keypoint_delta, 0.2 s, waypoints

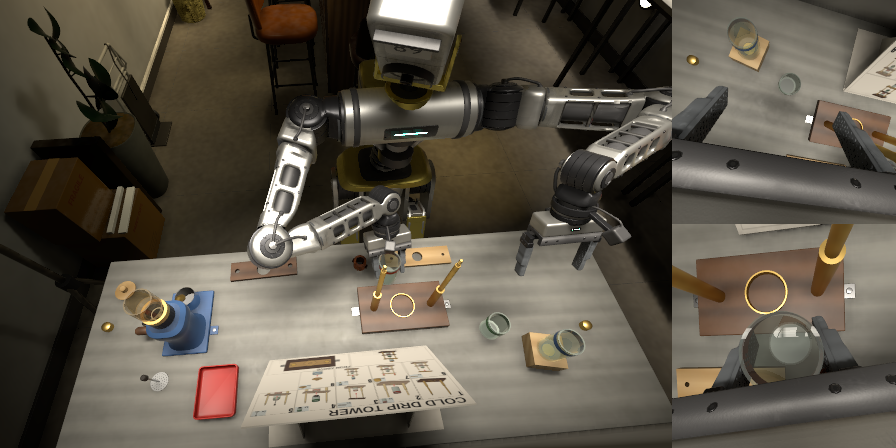R 128 826 351, 12 87 -48, -97 0 -24, 57. L 421 627 274, 4 91 -42, -100 0 -9, 110. Base. Camera 1705, -1 86 52, 100 2 0

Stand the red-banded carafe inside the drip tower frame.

R539510460492500499512500501 L499500499500501500500501500 B500500500
